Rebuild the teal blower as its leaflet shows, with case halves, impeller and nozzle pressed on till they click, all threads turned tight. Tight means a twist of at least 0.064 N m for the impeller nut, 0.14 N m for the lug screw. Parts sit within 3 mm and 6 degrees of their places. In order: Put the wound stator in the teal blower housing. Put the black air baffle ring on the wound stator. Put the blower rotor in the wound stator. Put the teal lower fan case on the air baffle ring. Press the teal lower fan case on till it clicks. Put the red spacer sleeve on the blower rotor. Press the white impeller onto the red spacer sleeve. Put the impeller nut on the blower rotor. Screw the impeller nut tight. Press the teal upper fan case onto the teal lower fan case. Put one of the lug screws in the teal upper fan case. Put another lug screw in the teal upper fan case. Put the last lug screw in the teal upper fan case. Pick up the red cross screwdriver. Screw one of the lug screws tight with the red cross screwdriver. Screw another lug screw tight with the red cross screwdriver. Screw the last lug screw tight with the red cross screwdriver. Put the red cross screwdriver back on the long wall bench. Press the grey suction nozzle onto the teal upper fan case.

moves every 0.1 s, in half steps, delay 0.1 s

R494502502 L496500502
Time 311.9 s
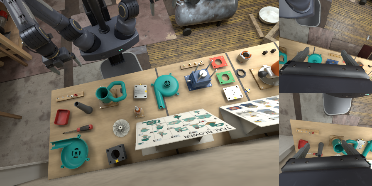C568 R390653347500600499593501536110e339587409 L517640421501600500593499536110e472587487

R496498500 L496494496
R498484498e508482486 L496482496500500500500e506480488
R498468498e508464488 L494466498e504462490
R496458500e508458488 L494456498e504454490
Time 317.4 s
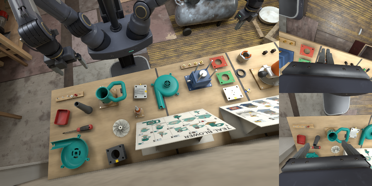C568 R409639333500600499597500523110e366573397 L633681412499600500592501540005e555600425

L500500508 B535536481
L500500508 B523526484
B513517489
B506507493
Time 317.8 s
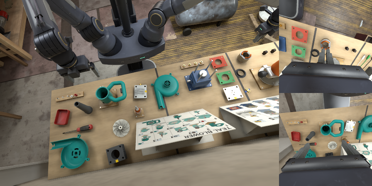C568 R422639325499600499598501518110e384573389 L651681392499600500594501535005e574601405

hold
hold
hold
hold
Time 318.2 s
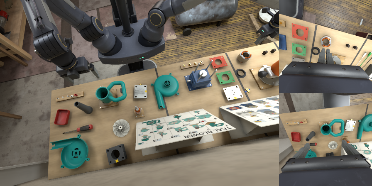C568 R422639324499600499599501517110e387574386 L651681389500600500594500534005e578603401

hold
hold
hold
R496504496 L498502496
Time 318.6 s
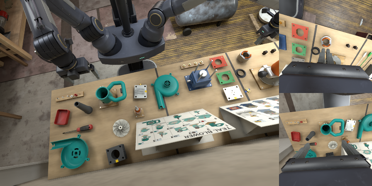C568 R422639323499600499599501517110e386574385 L651681388500600500594500534005e577603401

L498516496
L500536498
R500502496 L502554498
L504564496
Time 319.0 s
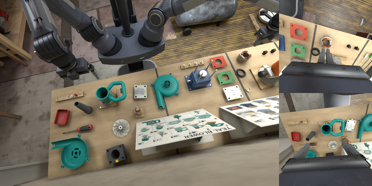C568 R421640323500600499599501517110e386574386 L651686388500600500594500534005e578604401

L502570496
L502566498
L502550498
L500536498
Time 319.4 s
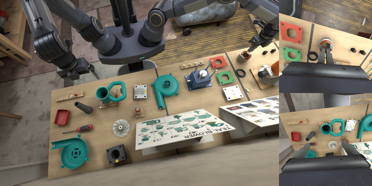C568 R421640323500600499599501517110e386574386 L652700388499600500594501534005e581610399

L500520498
hold
hold
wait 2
L500502496
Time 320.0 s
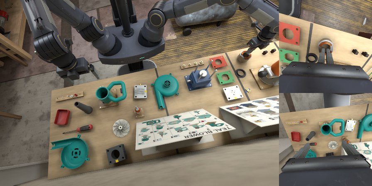C568 R421640323500600499599501517110e386574386 L652703388500600500594500534005e583612399

L500504494
hold
hold
hold
hold
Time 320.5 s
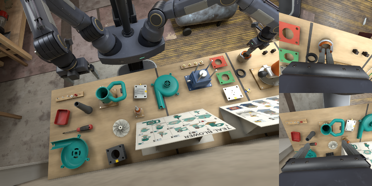C568 R421640323500600499599501517110e386574386 L652704388500600500594500534005e583613399

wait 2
L500516498
L500532500
L500540500
L500538498
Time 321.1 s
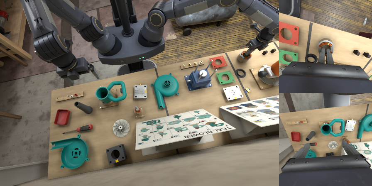C568 R421640323500600499599501517110e386574386 L652707388500600500594500534005e584614399

L500532498
L500524498500500498500
L500514498
hold
